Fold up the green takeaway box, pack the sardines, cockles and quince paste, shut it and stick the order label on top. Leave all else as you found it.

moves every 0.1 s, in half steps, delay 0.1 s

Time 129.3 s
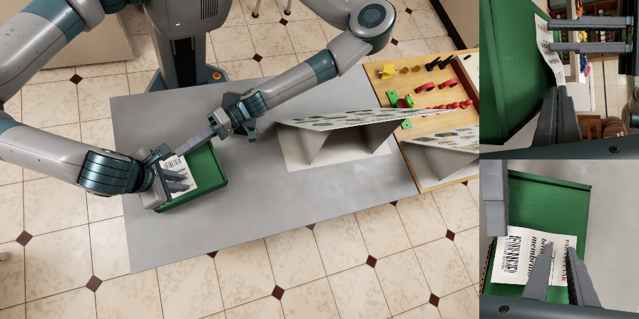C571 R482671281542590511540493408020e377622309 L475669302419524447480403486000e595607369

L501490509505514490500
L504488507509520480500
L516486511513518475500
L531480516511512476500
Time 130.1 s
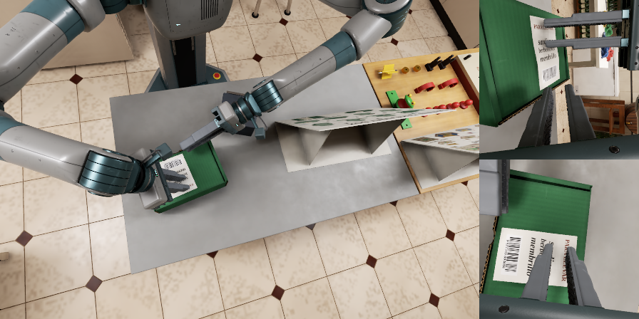C571 R482672281541590511540493408020e377622309 L481663306420543458462410480030e599598375

R491458546510500505500 L535432525
R483458570e481478512 L521454518
R477478580
R479500575
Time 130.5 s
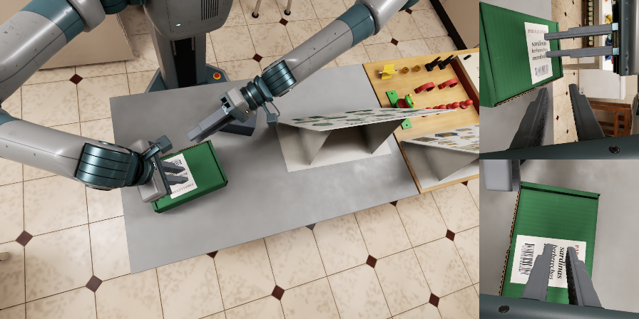C571 R480667288539591515540499408020e377620309 L487654309423547457459412477030e600585383

R485518555
R493532533
R498536515
R500534507
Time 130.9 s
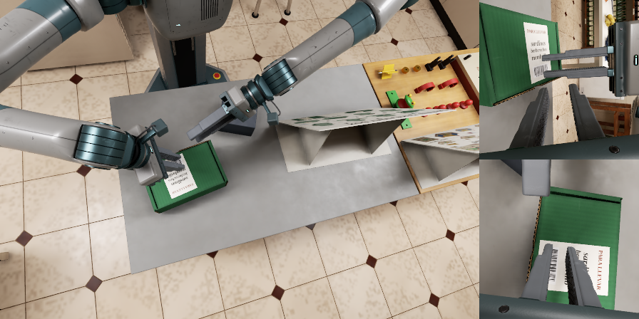C571 R478669296539591516540499408020e372620312 L487653309423547457459412477030e601585383

R500524504493500497500
R499514503490500495500
R500510504490500495500
hold
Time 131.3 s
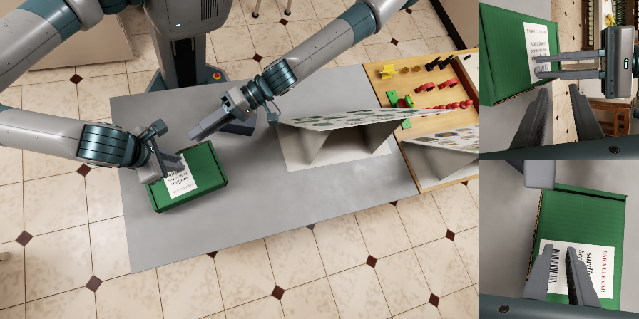C571 R478672296541590513539495408020e370622313 L487653309423547457459412477030e601585383

hold
hold
hold
R496474500 L516474525
R489440498498500501503e501472502 L533450548500500500540
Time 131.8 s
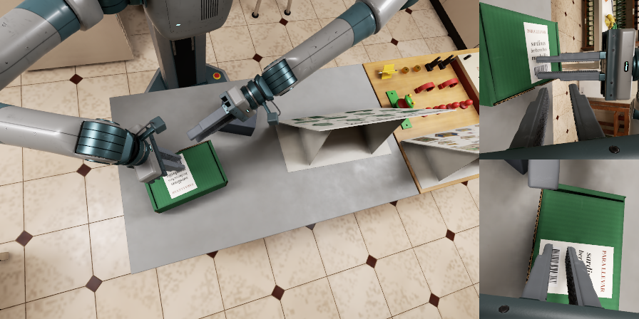C571 R478672296542590511539493408020e369622313 L487653309423547457459412477030e601585383

R466414488 L548426569
R442404480498500501514 L552422578
R421414469 L538440561
R409424461500500500533 L521466537
